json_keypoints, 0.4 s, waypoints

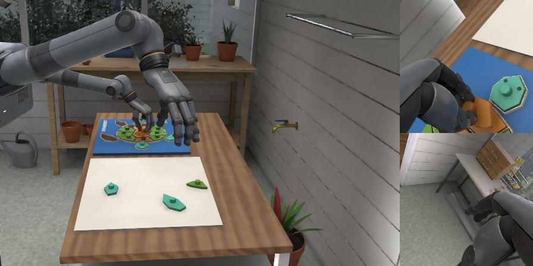R 739 -431 1230, 0 0 -100, 69 -72 0, 96, tips 17 -13 122, 29 106 123, 6 107 125, -18 107 121. L 457 492 883, 2 1 -100, -100 8 -2, 11, tips 16 -34 123, 25 -62 125, 6 -61 124, -13 -42 57. Base. Camera 871 -1325 1560, -8 93 -35, 99 10 4
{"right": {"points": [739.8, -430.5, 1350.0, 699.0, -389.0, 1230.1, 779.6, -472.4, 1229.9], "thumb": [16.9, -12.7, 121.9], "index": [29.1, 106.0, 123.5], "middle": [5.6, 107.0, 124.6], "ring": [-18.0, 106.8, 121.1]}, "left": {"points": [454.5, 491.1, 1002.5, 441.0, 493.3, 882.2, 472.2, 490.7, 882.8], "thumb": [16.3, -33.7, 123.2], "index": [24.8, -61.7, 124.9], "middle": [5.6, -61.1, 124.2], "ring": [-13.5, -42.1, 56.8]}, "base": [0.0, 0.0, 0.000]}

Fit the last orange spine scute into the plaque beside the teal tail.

{"right": {"points": [739.9, -430.5, 1350.0, 699.2, -389.0, 1230.1, 779.7, -472.5, 1230.0], "index": [29.1, 105.9, 123.5]}, "left": {"points": [414.5, 640.6, 1000.6, 408.0, 644.6, 880.5, 426.1, 636.3, 880.9], "thumb": [18.5, -50.8, 116.8], "index": [23.9, -51.2, 121.6], "middle": [5.6, -53.0, 120.8], "ring": [-13.2, -41.3, 57.3]}, "base": [0.1, 0.0, 0.000]}
